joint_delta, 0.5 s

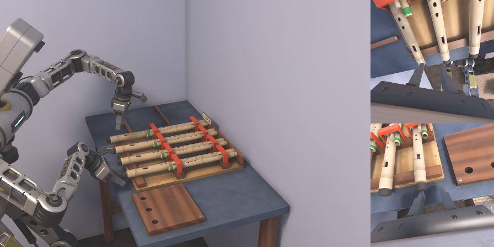R joints 62 20 -84 115 -155 79 67, 437 40 50, 61 30 -74, 44 -90 0, 38. L joints 114 60 -113 103 -74 94 34, 396 305 150, -17 2 -98, -10 -100 -1, 40. Torso joints 358. Base. Camera 745 -1319 988, -4 89 -45, 100 4 0

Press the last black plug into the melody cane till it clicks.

R490499499510461512522501 L500500500499500500499500 B501500501
